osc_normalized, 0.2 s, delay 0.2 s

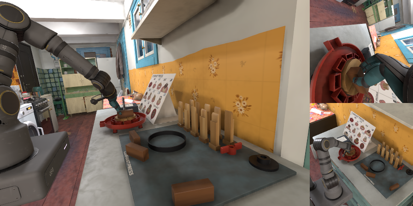R 402 295 90, 41 0 -91, 1 100 0, 21, tips 13 22 104, 18 55 105, 4 56 105. Base. Camera 353 -484 282, 29 93 -20, 95 -31 -8

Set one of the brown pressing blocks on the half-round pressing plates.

[0.000, 0.000, 0.000, 0.000, 0.000, 0.000, 0.34, -0.003, -0.035, 0.004, 0.001, 0.026, 0.004, 0.000, 0.025, 0.004, 0.000, 0.000, 0.000]
